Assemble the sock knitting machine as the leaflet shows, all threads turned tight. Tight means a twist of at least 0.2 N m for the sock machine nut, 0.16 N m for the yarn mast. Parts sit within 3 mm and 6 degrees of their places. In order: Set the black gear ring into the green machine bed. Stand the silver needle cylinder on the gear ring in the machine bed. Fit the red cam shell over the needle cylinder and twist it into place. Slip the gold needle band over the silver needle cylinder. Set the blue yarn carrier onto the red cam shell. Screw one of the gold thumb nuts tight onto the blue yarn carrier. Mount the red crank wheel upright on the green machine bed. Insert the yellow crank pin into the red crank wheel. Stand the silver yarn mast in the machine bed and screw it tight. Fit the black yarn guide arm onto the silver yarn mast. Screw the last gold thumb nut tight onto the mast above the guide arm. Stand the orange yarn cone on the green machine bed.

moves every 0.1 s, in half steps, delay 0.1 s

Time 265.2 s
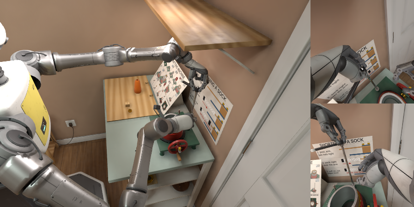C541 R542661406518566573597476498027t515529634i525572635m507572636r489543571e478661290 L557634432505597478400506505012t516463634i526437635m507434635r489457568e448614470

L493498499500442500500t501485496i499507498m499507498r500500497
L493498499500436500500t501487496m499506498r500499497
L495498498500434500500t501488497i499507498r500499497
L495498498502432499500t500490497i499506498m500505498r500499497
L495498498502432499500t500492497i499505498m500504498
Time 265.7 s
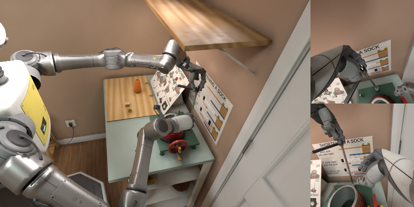C541 R542661406518566573597476498027t515529634i525572635m507572636r489543571e478661290 L557634432516597483412506453011t516463634i526436635m506434635r489456563e449616467

L495498498500434500500t500493498i499504499m500503499r500499498e523484433
L495498498500434500500t500494498r500498499
L495498498501434502500t500492498
L496498497503442501500t500492498i499505498m500504498
L495498498503452501500t500492498
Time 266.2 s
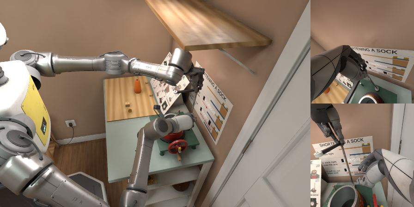C541 R542661406518566573597476498027t515529634i525572635m507572636r489543571e478661290 L557634431523597493449506414012t516464634i526436636m507434635r489454561e454613450

L494498501502472499500t500493498
Lt500493498m500503499
Lt500492498
Lt500491498m500504499
L494498501500500500500t500491497
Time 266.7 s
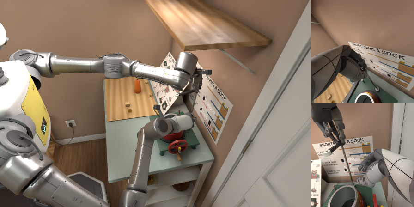C541 R542661406518566573597476498027t515529634i525572635m507572636r489543571e479661290 L557634431523597500469507405012t516464634i526436635m507434635r489453561e456610439

L496498500500496500500t500491497
L496498500500492500500t500492498
Lt500493498
L494498501t500491497
Lt500492498
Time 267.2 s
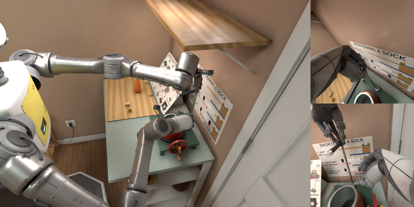C541 R542661406518566573597476498027t515529634i525572635m507572636r489543571e478661290 L557634431523597501473507404012t516464634i526436635m507434635r489453561e456609436

Lt500492498
Lt500491498m500504498
Lt500491497
L495498503t500492497
L493498504t500492498
Lt500491498
Lt501488497i498506498m500505498
Lt501488496
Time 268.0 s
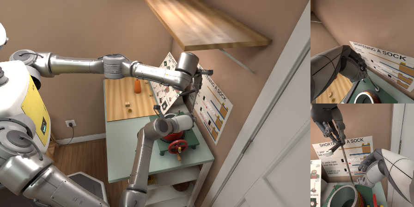C541 R542661406518566573597476498027t515529634i525572635m507572636r489543571e478661290 L557634431523597501473507404012t516464634i526436635m507434635r489453561e456609436

Lt501490497m500504498
Lt500495498i500503499m500502499
Lt500500501i501500500m499500500
Lt500501500m500499500
Li500499500
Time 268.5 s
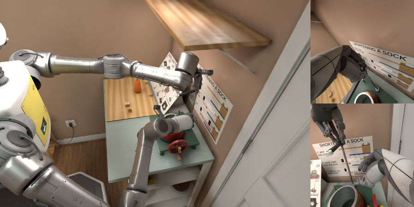C541 R542661406518566573597476498027t515529634i525572635m507572636r489543571e478661290 L557634431523597501473507404013t516464634i526436635m507434635r489453561e456609436

Lt500500499i499499500m500499500
Lt500501500i499498500m500498500
Lt499505500i500494500m500495500
Lt499507500i500491500m500494501r500502505
Li500494500r500503507
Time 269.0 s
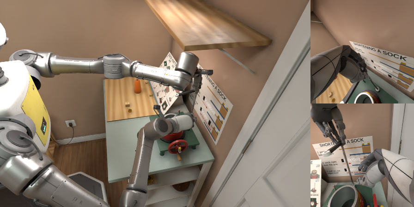C541 R542661406518566573597476498027t515529634i525572635m507572636r489543571e478661290 L557634432523597501473507404017t516466634i526434635m507432635r489453561e456609437

Lt500502500m500498500r500503507
Lr500501506
hold
L496486502
L495468503r500500501
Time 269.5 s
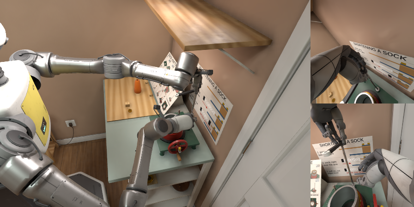C541 R542661406518566573597476498027t515529634i525572635m507572636r489543571e478661290 L557634432523597501473507404029t515472634i526427635m507427635r489457570e456609437

L494452501
L494446501
L494456501
hold
L494494501
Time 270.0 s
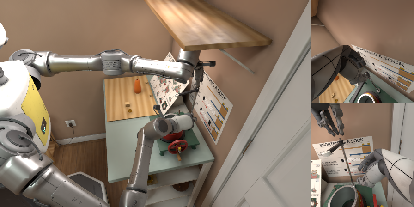C541 R542661406518566573597476498027t515529634i525572635m507572636r489543571e478661290 L557624432523597501473507404029t515472634i526427635m507427635r489457571e456603434

hold
hold
R465504512496496497500t500497500i500503500m500503500 L473508526497500495500t499503500i500497500m500497500e497526565
R431510524492490498500t499494500i500506500m500507500 L450516554495500491500t499507500i500493500m500493500e487544632
R406518541486486496500 L428528582493500488500t498510500i500490500m500490500e471560661
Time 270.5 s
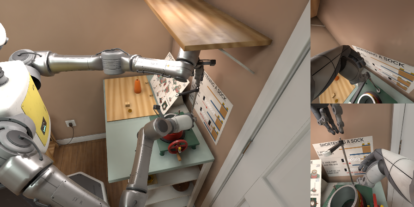C541 R542661406518566573597475498027t515529634i525572635m507572636r489543571e478661290 L557623431523597501473507404029t515472634i526427635m507427635r489457571e456604438

R401518553483484493500 L420528588492502486500t498511500i500489500m500489500e456562651
R402520559480480493500 L418530587492502486500t498511499i500489500m500489500
R408520565479476491500 L418528585492500486500t498510499i500490500m500490500
R416518572477474492500e524490562 L421526586494500485500
R418520580475472491500e530482572 L420522588495500487500
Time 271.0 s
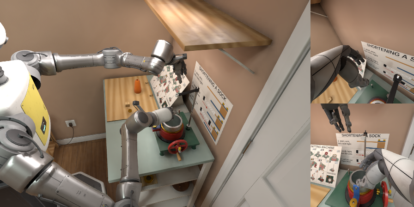C541 R516667419512576564594471518039t514523634i525578635m507579636r489543571e479664298 L538630453537593495473505404062t512488634i526410635m507410635r489457571e444621476

R422518587475472491500e529476584 L420518591493502488500
R425518588474472489500e526476590 L418512592492502486500
R424520586474472489500e521474593 L417508590494500485500e403538586
R425524584475472491500e515474596 L418504587494500485500e399532577
R426530583475474491500e506476596 L419502587494500485500e395528570
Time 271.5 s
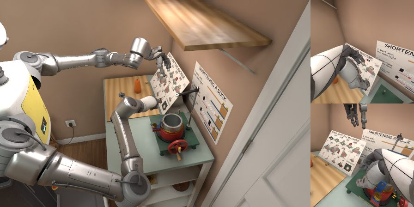C541 R497673440506588547583470546040t514523634i525578635m507579636r489543571e486659319 L519635476549586490473504404068t512491633i526407635m507407635r489457571e422634500

R430540581476474490500e499482596 L421502586494502485500e388526562
R433550577479476491500e490488592 L421506586494502485500e384524555
R437560573480476493500 L422510583494500485500e378526548
R443568567480478493500 L424524582494500485500e378540531
R447574562482480492500 L428538577494500485500e378550518
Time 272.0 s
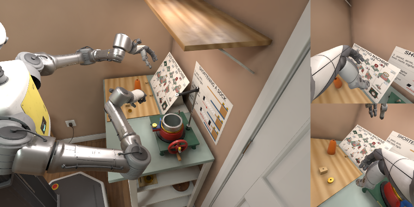C541 R479685461504596529568476569040t514523634i525578635m507579636r489543571e485655344 L500636498561578485472503404068t512491633i526407635m507407635r489457571e392640517

R448578560483480493500 L434556572495500487500e376550510
R452576558484482495500 L439568564496500488500
R459564547488486495500 L444582557496500488500
R471548534491488496500 L449588553497500490500
R484526517 L451590549497500490500
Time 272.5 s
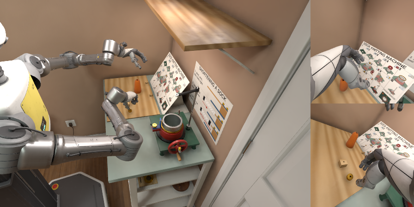C541 R467705476507599514554485583040t514523634i525578635m507579636r489543571e477656362 L484651517569570481472501404068t512491633i526407635m507407635r489457571e362652519

L453590548497500490500e417542472
L452592551497500490500e422540469
L452592551497500490500e431542464
L452592551496500488500e441544462
L453588548497500490500
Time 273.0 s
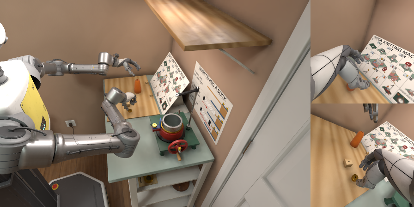C541 R465708479507599512552486584040t514523634i525578635m507579636r489543571e475657365 L473672529574564478471501404068t512491633i526407635m507407635r489457571e340663512

L460574540498498492500
L470556530499498494500
L483530516498500496500
L493510504499500498500
hold
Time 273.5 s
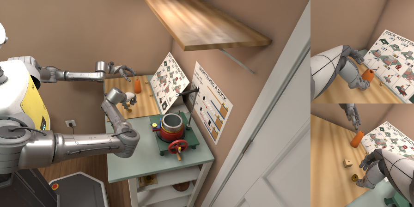C541 R465708479507599512552486584040t514523634i525578635m507579636r489543571e475657365 L463691540578558476471500404068t512491633i526407635m507407635r489457571e331670505

hold
hold
hold
L501496497
L503494494
hold
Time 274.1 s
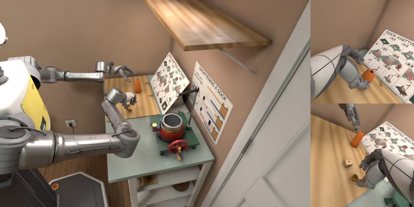C541 R465708479507599512552486584040t514523634i525578635m507579636r489543571e475657365 L464691540578557477471500404068t512491633i526407635m507407635r489457571e331670504

hold
hold
R499526498499500498500 L499498498
R499550498
R498552496e483522502
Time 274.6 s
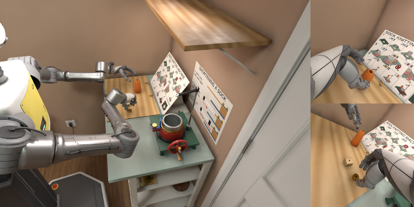C541 R465712479508599511552486584040t514523634i525578635m507579636r489543571e474658365 L464691540578557477471500404068t512491633i526407635m507407635r489457571e331670504

R500534496
R500518496
hold
hold
Rt500502500i500498500m500497500
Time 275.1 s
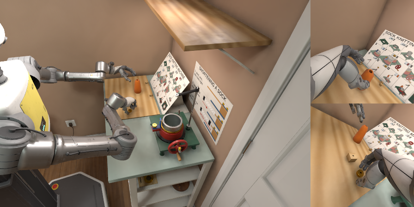C541 R465718478508599511552486584039t514524634i525578635m507579636r489543571e472661365 L464691540578557477471500404068t512491633i526407635m507407635r489457571e332670504

Rt501506500i500495500m500494500
Rt501509500i500492500m500491499
Rt502511500i500490500m500494499
Rt501505500i500495500m500494500
Rt501504500i500495500m500495500
Rt500506498i500496499m500498499
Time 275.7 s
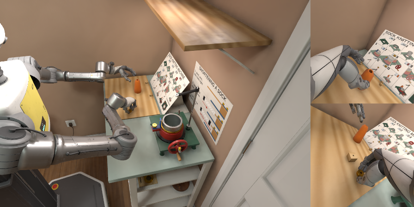C541 R465718478508599511552487585023t515531634i525569636m507570635r489543571e472661365 L464691540578557477471500404068t512491633i526407635m507407635r489457571e332670504

Rt502520494i499490497m500493497r500500497
R499502498t503531488i498485494m499488494
Rt503528489m499489495r500500497
Rt503526490i497485495r500500497
Rt502524491m500491496r500500497
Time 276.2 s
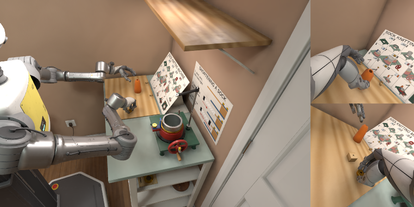C541 R465718478508599511552486584017t516534634i526568635m507567634r489544569e471662365 L464691540578557477471500404068t512491633i526407635m507407635r489457571e332670504

Rt502523492r500500497
R499496498t502521493i497486496m500492497r500501497
R499476498t501520493r500501497
R503452496t501520494i498487496m500493498r500501497
R511420492t501519494r500501497e529458498
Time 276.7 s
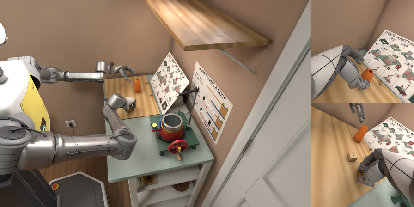C541 R465718479508599511552486584017t516534634i526568636m506567634r489544564e472661365 L464691540578557477471500404068t512491633i526407635m507407635r489457571e332670504

R522400486t501518494i498488496m500494497e540444494
R529388482t501516495i498489497m500495498r500501499e543436491
R533390480t501515496i498490497r500501499e540434490
R533388482t501515496e537432489
R533386482t501515496e535432488
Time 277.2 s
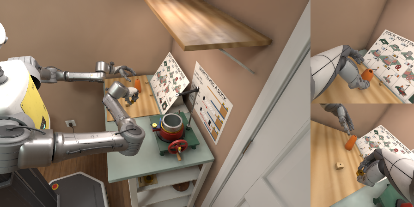C541 R471693476508599512552486584018t516534634i526568636m507567635r489546561e481648362 L464691540578557477471500404068t512491633i526407635m507407635r489457571e332670504

R533386480t501514496m500496499e532430487
R534386479t500514496e529428487
R534388479t500513496i498491497e526428488
R535390481t500512496e523426488
R533388480t500512496m500497498
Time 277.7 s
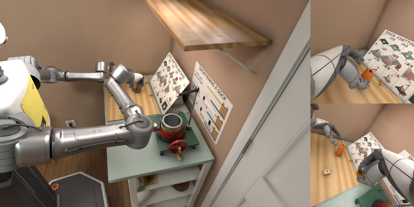C541 R480665471508599512552486584018t516533634i526568636m507567635r489546560e489630358 L464691540578557477471500404068t512491633i526407635m507407635r489457571e331670504

R534388479t500513496
R536390478t501515495m500496498
R541394475t501519494i498489496m500495498
R554404469t501520494i498488496m500494498
R569416463t501521494i498487496m500493498
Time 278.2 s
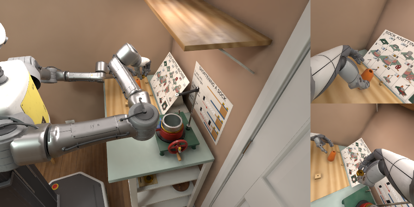C541 R489638466508599512552486584018t516533634i526568636m507567634r489546560e494613354 L464691540578557477471500404068t512491633i526407635m507407635r489457571e331670504

R583438455t501521493e514460454
R593458450499498498500t501520493
R598476445t501518494m500494497
R600492446t500517495i498488497
R602498445t500515495i498489496m500495498
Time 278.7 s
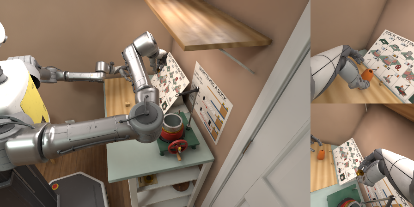C541 R511623455508599511551486585018t516534634i526568636m507567635r489546560e497604342 L464691540578557477471500404068t512491633i526407635m507407635r489457571e332670504

R602498445t500515495
R601496443t500514496i498490497m500496499
R599498444t500515495
R602498445t501517495i498489497m500495498
R599500447t500517495
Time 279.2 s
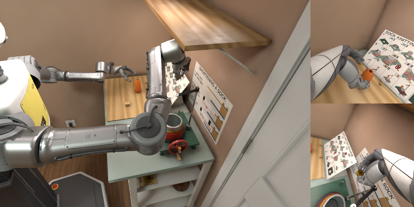C541 R537623442508599511551486585018t516533634i526568636m507567635r489546560e498604333 L464691540578558477471500404068t512491633i526407635m507407635r489457571e331670504

R589502450t500516495
R571502459t500516495m500496498
R541500475t500515495i497490496
Rt500515496
Rt500516496
